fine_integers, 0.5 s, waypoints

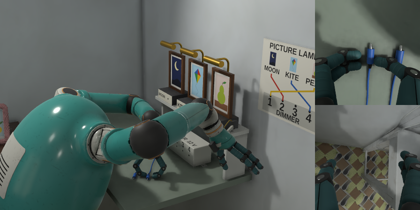R 422 -452 193, 47 -31 -83, 5 -92 38, 126, tips 0 -75 146, 12 74 147, -12 74 147. L 308 -70 1, -14 -16 -98, -78 62 1, 22, tips 0 20 129, 12 -19 130, -12 -18 129. Base. Camera -393 -1298 822, 48 81 -34, 86 -52 0
42207,-45174,19338,26938,2054,6579,12610,0,-7494,14556,1151,7365,14673,-1152,7365,14673,30789,-6964,106,12781,-26515,1302,2169,0,2012,12940,1152,-1904,13044,-1151,-1830,12913,0,0,0

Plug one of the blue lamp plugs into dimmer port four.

42220,-45168,19337,26939,2056,6577,12610,0,-7487,14559,1152,7361,14675,-1151,7361,14675,30740,-6894,-58,12816,-26545,1469,790,0,1347,12941,1151,-1012,13047,-1152,-1187,13040,25,19,-11
